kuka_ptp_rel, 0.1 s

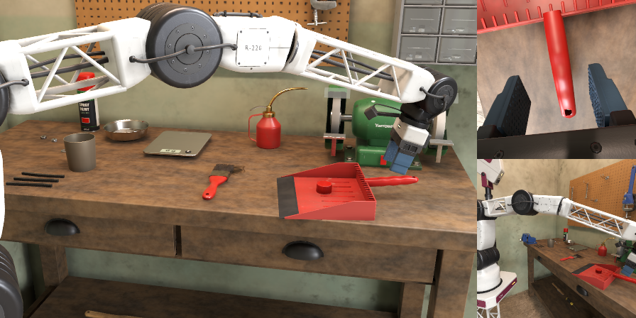R joints 7 6 69 33 9 87 -152, 954 -76 98, -23 19 -95, 59 80 2, 60. Camera -22 -847 551, 52 78 -35, 83 -56 0

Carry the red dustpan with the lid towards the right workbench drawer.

PTP_REL {A1 0.06, A2 -3.28, A3 1.77, A4 1.35, A5 -0.87, A6 -3.86, A7 0.21}
